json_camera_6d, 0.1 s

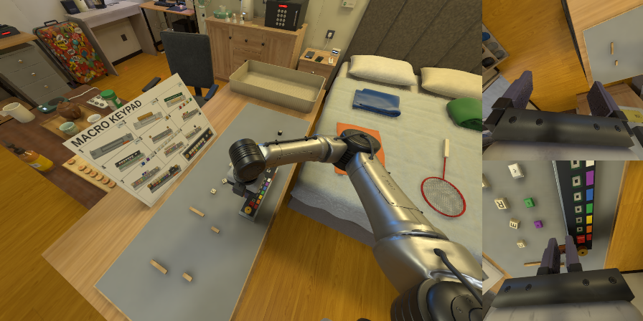R 13 96 522, 0 58 82, 88 39 -27, 13. L -449 224 126, 0 58 81, 87 -40 29, 94. Base. Head -30 54. Camera 571, 0 -58 -81
{"right": {"position": [0.013, 0.096, 0.522], "rotation": [0.476, -0.717, 0.509, 0.879, 0.391, -0.272], "gripper": 0.013}, "left": {"position": [-0.449, 0.224, 0.126], "rotation": [-0.496, -0.705, 0.507, 0.868, -0.403, 0.289], "gripper": 0.094}, "base": [0.000, 0.000, 0.000], "head": [-0.518, 0.947]}

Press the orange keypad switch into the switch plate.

{"right": {"position": [0.045, 0.102, 0.521], "rotation": [0.473, -0.718, 0.510, 0.881, 0.385, -0.276], "gripper": 0.000}, "left": {"position": [-0.448, 0.224, 0.126], "rotation": [-0.496, -0.704, 0.508, 0.868, -0.403, 0.290], "gripper": 0.094}, "base": [0.000, 0.000, 0.000], "head": [-0.516, 0.947]}
